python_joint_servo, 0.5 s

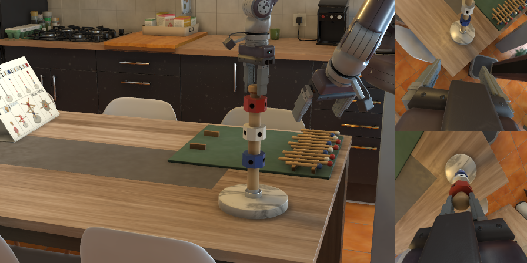R joints -7 24 26 86 0 43 163, 480 -137 1085, 0 0 -100, -40 92 0, 38. L joints 19 20 38 85 -135 -58 44, 453 180 1099, 5 -62 -79, -100 -8 0, 94. Torso joints 842. Base. Camera 1072 1366 1445, -26 -92 -29, -96 27 -1
right.servo_j([-0.122, 0.425, 0.461, 1.503, 0.000, 0.751, 2.852])
right.gripper.move(0.038)
left.servo_j([0.327, 0.355, 0.655, 1.477, -2.351, -1.008, 0.769])
left.gripper.move(0.094)
torso.move(0.842)
base.move(0.000, 0.000, 0.000)

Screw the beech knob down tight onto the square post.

right.servo_j([-0.123, 0.429, 0.458, 1.497, -0.001, 0.757, 2.751])
right.gripper.move(0.049)
